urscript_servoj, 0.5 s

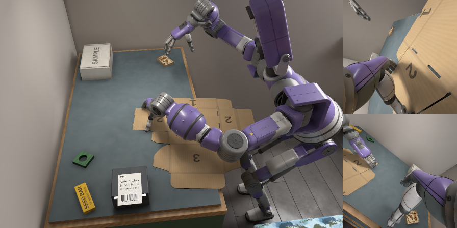R joints 130 58 -47 115 81 -107 46, 489 -238 1050, 0 0 -100, 100 7 0, 96, tips 15 -12 123, 21 106 124, 4 106 125, -13 107 122. L joints 121 28 -71 74 99 -63 -63, 664 28 885, 42 -7 -90, 10 99 -3, 96, tips 11 25 115, 19 -120 116, 3 -115 120, -12 -110 120. Torso joints 252. Base. Camera 674 962 1796, -9 -72 -69, -99 12 0
servoj([2.2772, 1.0164, -0.8220, 2.0068, 1.4224, -1.8712, 0.7958]) # right
rq_move(0) # right
set_thumb([0.015, -0.012, 0.123]) # right
set_index([0.021, 0.106, 0.124]) # right
set_middle([0.004, 0.106, 0.125]) # right
set_ring([-0.013, 0.107, 0.122]) # right
servoj([2.1125, 0.4944, -1.2418, 1.2920, 1.7262, -1.0922, -1.0978]) # left
rq_move(0) # left
set_thumb([0.011, 0.025, 0.115]) # left
set_index([0.019, -0.120, 0.116]) # left
set_middle([0.003, -0.115, 0.120]) # left
set_ring([-0.012, -0.110, 0.120]) # left
set_torso([0.252])
set_base([0.000, 0.000, 0.0000])

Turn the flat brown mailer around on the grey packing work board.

servoj([2.1442, 0.4872, -1.2292, 1.2858, 1.7313, -1.1357, -1.0768]) # left
set_thumb([0.012, 0.033, 0.110]) # left
set_index([0.019, -0.128, 0.110]) # left
set_middle([0.003, -0.123, 0.114]) # left
set_ring([-0.012, -0.117, 0.115]) # left
set_base([0.000, 0.000, 0.0001])
